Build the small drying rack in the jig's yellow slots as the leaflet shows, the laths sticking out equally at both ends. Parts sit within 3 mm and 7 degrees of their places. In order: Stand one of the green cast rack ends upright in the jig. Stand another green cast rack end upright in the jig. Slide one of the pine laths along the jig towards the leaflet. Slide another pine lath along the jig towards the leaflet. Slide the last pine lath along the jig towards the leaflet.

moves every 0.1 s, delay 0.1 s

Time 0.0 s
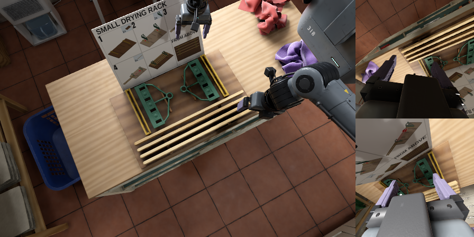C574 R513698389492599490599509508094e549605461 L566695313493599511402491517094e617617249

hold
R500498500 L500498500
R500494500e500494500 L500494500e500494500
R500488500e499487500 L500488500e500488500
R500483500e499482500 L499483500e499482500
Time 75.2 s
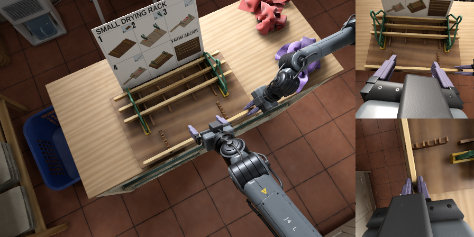C574 R575743327462591481455500589012e667684385 L523700303471576559593509534094e573614201

hold
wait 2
R501491500
R503481501e501500501
R509474505499500502500
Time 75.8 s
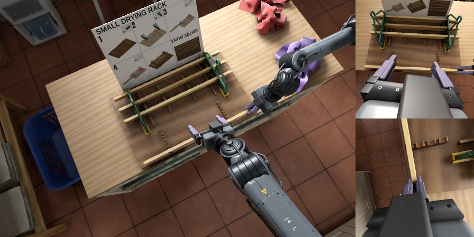C574 R576740327462591481455500589011e667684385 L523700303471576559593509534094e573614201

R517472512
R529481521499500501500
R536491528
R541497531
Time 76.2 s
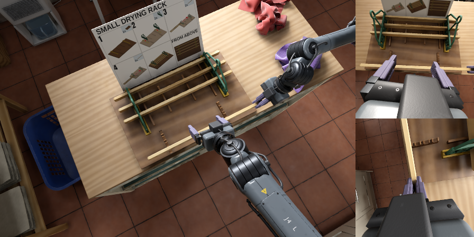C574 R585731333461590480455500589011e678687389 L522700302471576559593509534094e573614201

R542498531
R541497531
R541497532500500499500
R541497531e539490526
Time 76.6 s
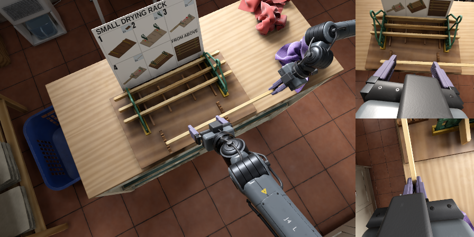C574 R603729348461590480455500589011e696687399 L523700303471576559594509534094e573614201

R541497531
R541497531
R541497531501500499500
R541497531
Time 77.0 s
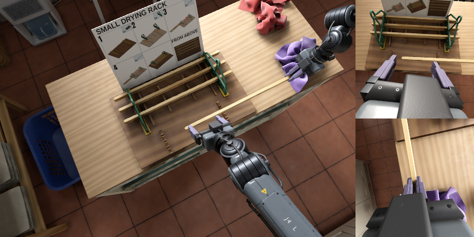C574 R621728362462590481455500589011e715679411 L523700303471576559594509534094e573614201

R540497531
R541497532
R541497532
R541497531500501500500
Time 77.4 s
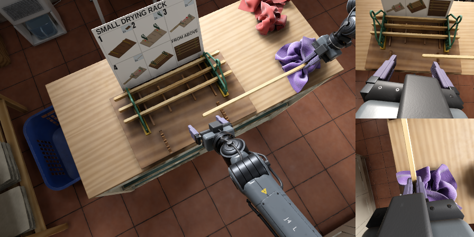C574 R639726376462591481455500589011e737662420 L523700303471576559594509534094e573614201

R541497531500501499500
R541497532
R540497531
R537497529
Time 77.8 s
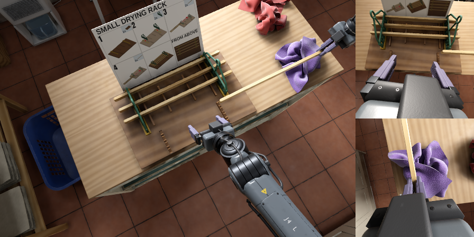C574 R657725390463591481456500590011e750631431 L523700303471576559594509534094e573614201

R533497526501499500500
R521499527502499497500e477448518 Le500500499
R502502531503500494500
R490506528503501494500
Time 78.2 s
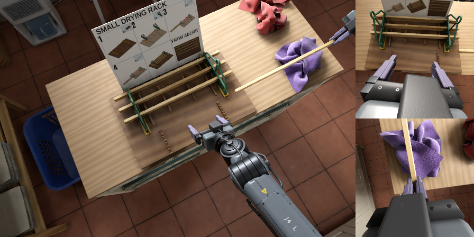C574 R669724400465592482455500589011e742608439 L523700303471576559593509534094e573614201

R489510518
R493510508
hold
R499501500
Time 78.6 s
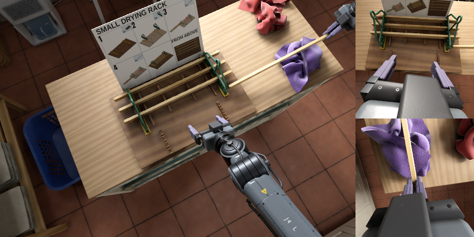C574 R665728408470594485455500590011e747622435 L523700303471576559593509534094e573615201

hold
hold
R499500500
R498500500
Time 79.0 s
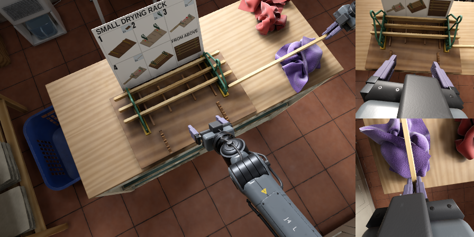C574 R665728408470594485456500590011e748622434 L523700303471576559593509534094e573615201

R495500498500500501500
R490501496
R487501495
R485501494
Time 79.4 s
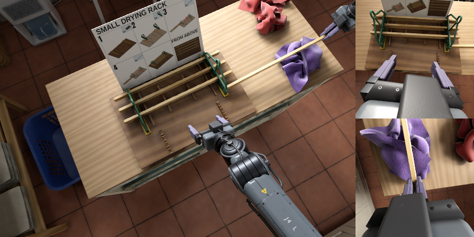C574 R662729407470594485455500590011e749630432 L523700303471576559593509534094e573615201

R483502492
R480503490
R471503486
R460504481
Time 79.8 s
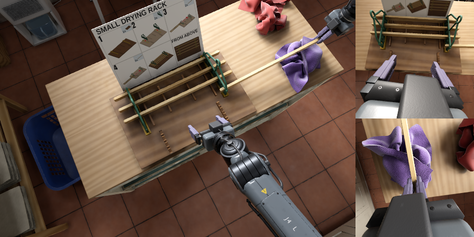C574 R653730402470594485456500590011e744647427 L523700303471576559593509534094e573615201

R452505477499500502500
R450506476
R451507477499500503500
R450509477499500503500
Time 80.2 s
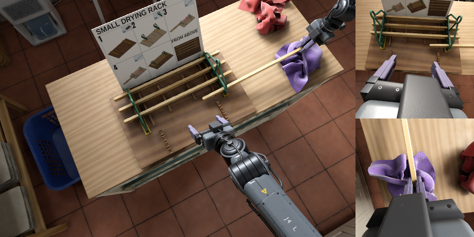C574 R631733392469594485455500590011e725668421 L522700303471576559593509534094e573615201

R451510476498500503500
R451510476498500504500
R452509477499500504500
R452508477499500503500
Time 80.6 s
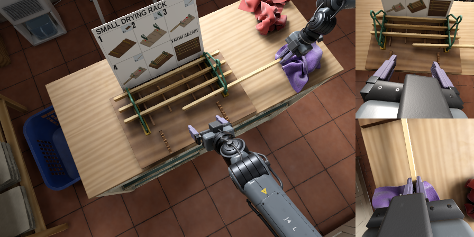C574 R610738381465592483455500589011e706679413 L523700303471576559593509534094e573615201

R451506477499500503500
R451505477499500503500
R454504478499500503500
R459502480
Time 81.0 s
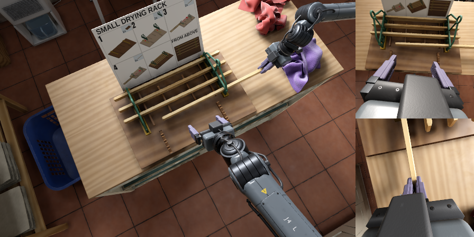C574 R589740371462591482455499589011e688683405 L522700303471576559593509534094e573615201

R470501485499501502500
R480500491
R491500496
R497499499
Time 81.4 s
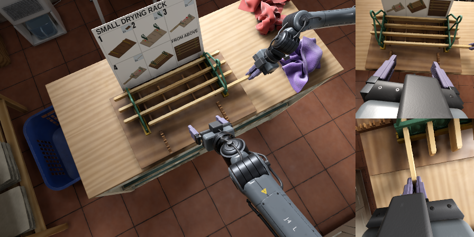C574 R579741366461590481456500590011e679683401 L523700303471576559593509534094e573615201

hold
hold
R496499498
R492499496500500500500
R490499495
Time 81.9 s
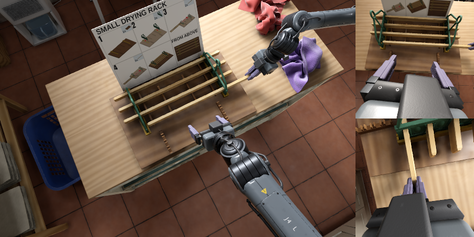C574 R578741365461590482456500590011e677683400 L523700303471576559593509534094e573615201

R488499494
R484499492
R479499490
R474499488
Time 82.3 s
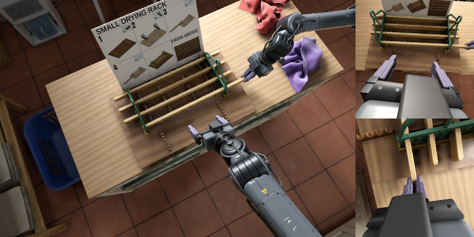C574 R572740362462591482456500590011e670681397 L523700303471576559593509534094e573615201

R472500487
R477500489
R485499493
R493499497
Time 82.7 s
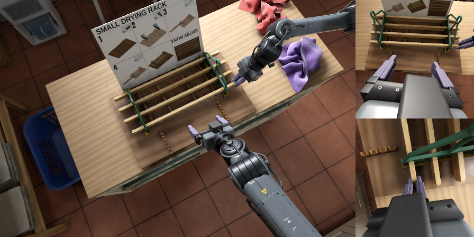C574 R561741357462591482456500590011e661679392 L522700303471576559593509534094e573615201

R498499499
hold
hold
R500500500500499500513
hold
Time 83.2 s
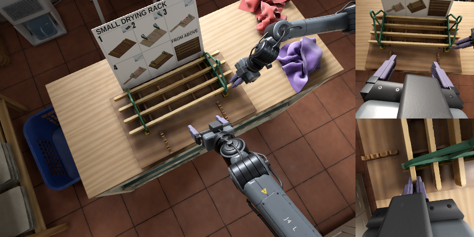C574 R560740357462591482456500590011e661678392 L523700303471576559593509534094e573615201

hold
hold
hold
hold
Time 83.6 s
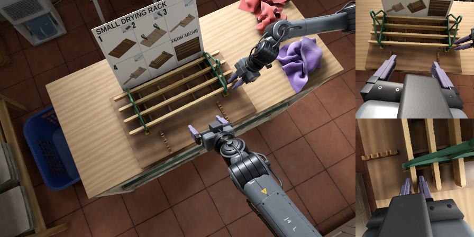C574 R560740357462591481455499589024e661678392 L523700303471576559593509534094e573615201

hold
hold
R502490501
R505479502500501500540
R510470503500501500540
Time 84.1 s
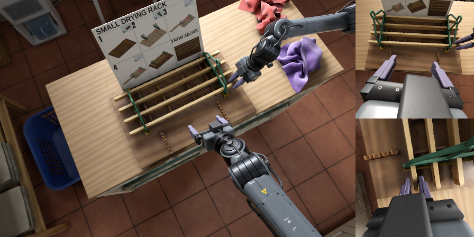C574 R561736357462591482456499590024e661679393 L522700303471576559593509534094e573615201

R516465503500500500540
R521463503500500500540e505501504
R525465501500500500540e502495514
R524469500500500500537e498487525
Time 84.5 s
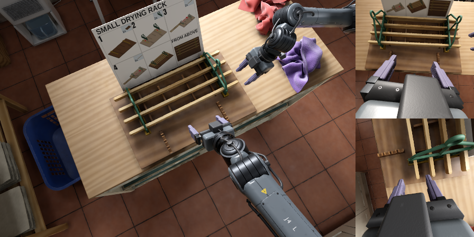C574 R570720358461590482456499590071e664679396 L523700303471576559594509534094e573615201

R520474501e495477536
R515481501e494475534
R511489501e495480524
R506495499e497489512
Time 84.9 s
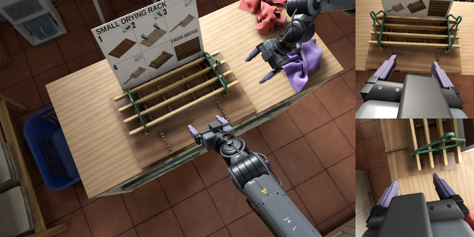C574 R577711358461590482456499590094e662670409 L522700303471576559593509534094e573615201

R502498499500499499500
hold
hold
hold
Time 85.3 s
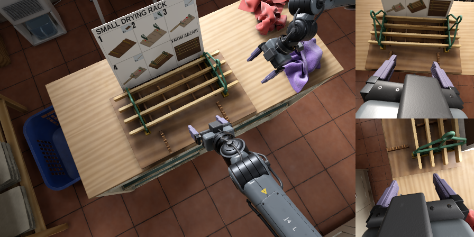C574 R577711358462591482455499589094e662669410 L523700303471576559593509534094e573614201

hold
hold
hold
hold
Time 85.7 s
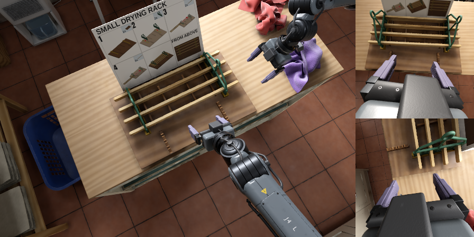C574 R577711358462591482455499589094e662669410 L523700303471576559593509534094e573614201

hold
hold
hold
hold
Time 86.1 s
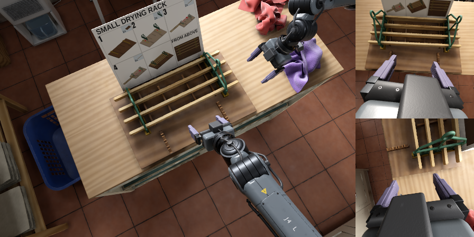C574 R577711358462591482455499589094e662669410 L523700303471576559593509534094e573614201

done
